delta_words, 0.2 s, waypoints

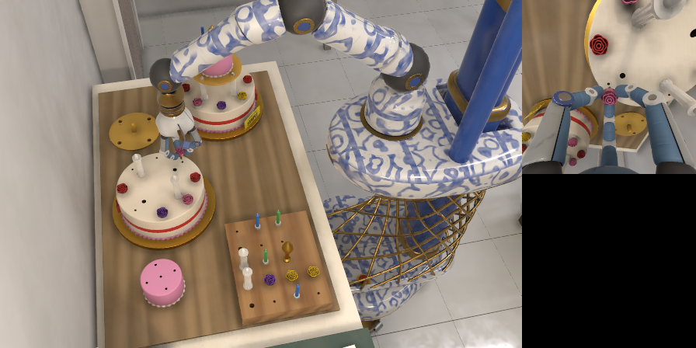R -204 1069 903, 0 100 0, -99 0 13, 20, tips 0 -18 146, 17 9 146, -15 9 146. Base. Camera 1217, 0 79 61, 100 0 0

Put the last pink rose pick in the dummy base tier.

R right 0 tipaway 0 close 15t500512494i485491492m516492491 B500500500
